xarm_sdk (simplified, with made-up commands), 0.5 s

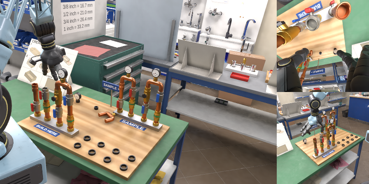R 514 481 222, 23 -4 -97, 11 99 -1, 93, tips 0 -59 176, 30 123 159, 0 58 178, -30 125 157. Base. Camera -1 -558 718, 65 63 -42, 72 -69 9
arm.set_servo_cartesian([513.9, 480.5, 222.3, -179.3, 13.5, 174.1])
arm.set_gripper_position(522)
arm.move_thumb(0.0, -59.1, 176.0)
arm.move_index(30.3, 122.7, 158.9)
arm.move_middle(0.0, 57.6, 178.4)
arm.move_ring(-30.3, 124.7, 157.0)
base.move(0.0, 0.0, 0.0)

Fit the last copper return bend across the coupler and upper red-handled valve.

arm.set_servo_cartesian([613.0, 400.4, 156.4, -179.8, 5.1, 173.7])
arm.set_gripper_position(600)
arm.move_thumb(0.0, -66.7, 176.0)
arm.move_index(30.3, 124.9, 157.3)
arm.move_middle(0.0, 64.1, 178.4)
arm.move_ring(-30.3, 123.7, 157.5)
base.move(0.2, 0.0, 0.0)
